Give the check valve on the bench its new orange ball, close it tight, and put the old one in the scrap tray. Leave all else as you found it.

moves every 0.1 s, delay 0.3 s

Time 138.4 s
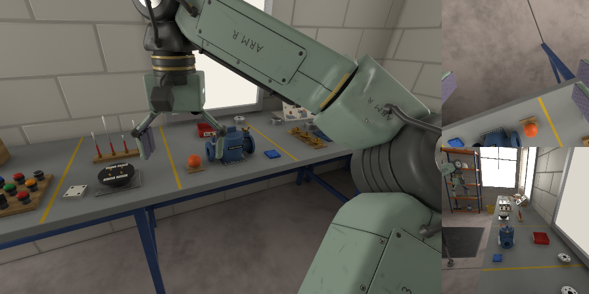C529 R481548328500600500400500506120e552531292

hold
R500497500
R500491500e500491500
R500483500e500482500
R500476500e500477500
R500474500e498477500
R500477500e499478500
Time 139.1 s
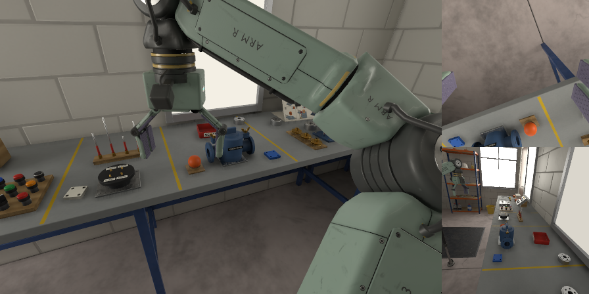C529 R481548328500600500400500506120e552532292

R500479500e500479500
R500479500e500479500
R500483500e501481500
R500489500e503484500
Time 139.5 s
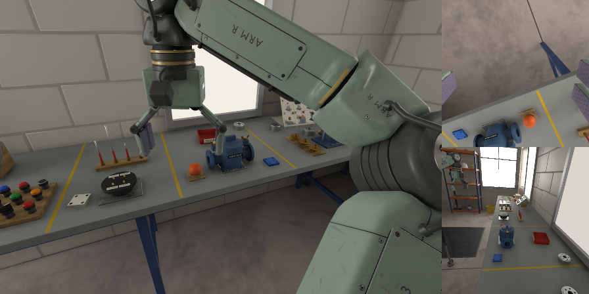C529 R481547328500600500400500506120e551531292

hold
hold
hold
hold
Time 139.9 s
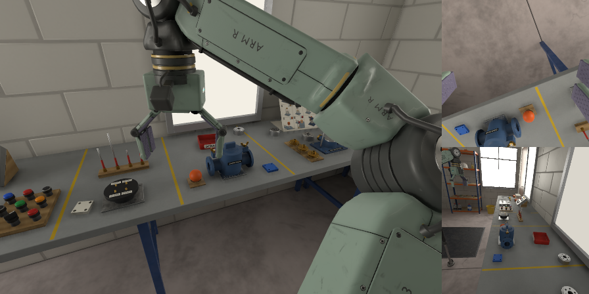C529 R481549328500600500400500506120e552531292

hold
R500499500 B501499501
B505496503
B511491507
B518485512
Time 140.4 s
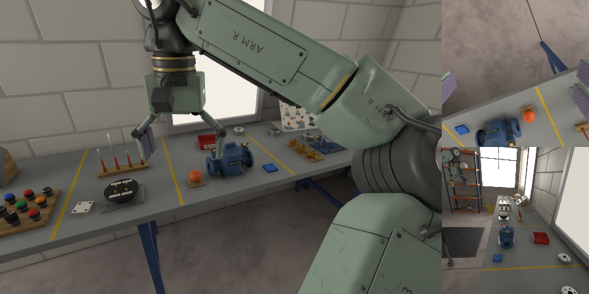C529 R481549328500600500400500506120e552531292

B524480516
B530476521
B535472524
B539469526
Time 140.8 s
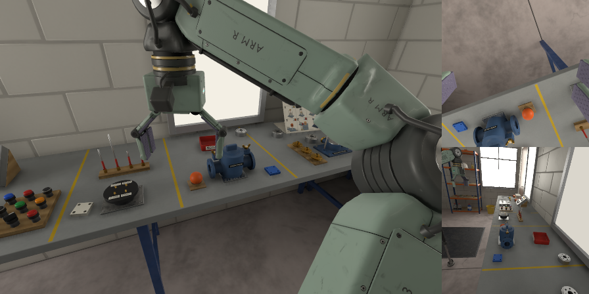C529 R481548328500600501400500506120e552531291

B543466529
B547463532
B550461534
B552459535
